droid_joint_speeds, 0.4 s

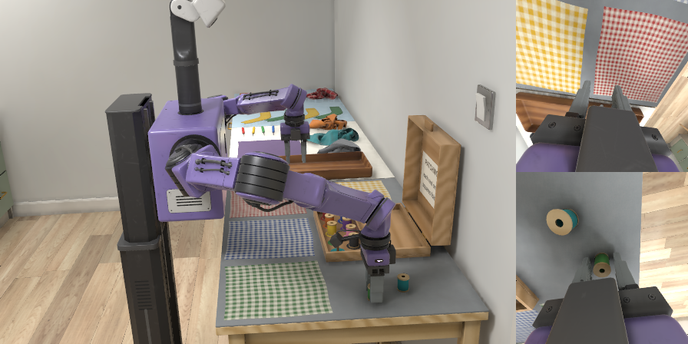R joints 118 58 40 106 -62 -73 60, 480 -317 22, 0 0 -100, 0 -100 0, 42. L joints 160 100 28 136 -47 -127 -4, 348 339 140, 0 0 -100, -100 1 0, 42. Torso joints 669. Base. Camera 230 -1493 762, -1 94 -34, 100 -1 -5

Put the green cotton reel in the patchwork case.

[0.00, 0.00, 0.00, 0.00, 0.00, 0.01, 0.00, 0.55, 0.00, 0.00, 0.00, 0.00, 0.00, 0.00, 0.00, 0.55, 0.000, 0.000, 0.000, 0.000]
